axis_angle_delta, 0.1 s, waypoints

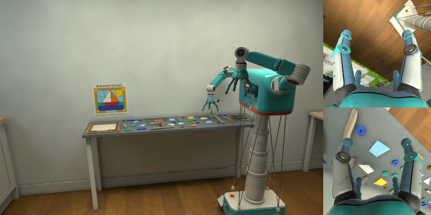R 281 -446 132, 0 0 -100, 99 -14 0, 126, tips 0 -71 123, 71 0 123, 0 71 123, -71 0 123. L 389 428 485, 0 0 -100, 0 -100 0, 126, tips 0 73 123, 73 0 123, 0 -73 123, -73 0 123. Base. Camera 922 1635 738, -8 -96 -26, -100 9 -2

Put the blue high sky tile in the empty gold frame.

right position: 0.0 0.0 -0.9; rotation: 0.63 0.36 0.69 0.3; gripper: 11.1; thumb: 0.0 1.0 0.0; index: -1.0 0.0 0.0; middle: 0.0 -1.0 0.0; ring: 1.0 0.0 0.0
left position: 0.0 0.0 0.0
base: -0.1 0.0 0.0
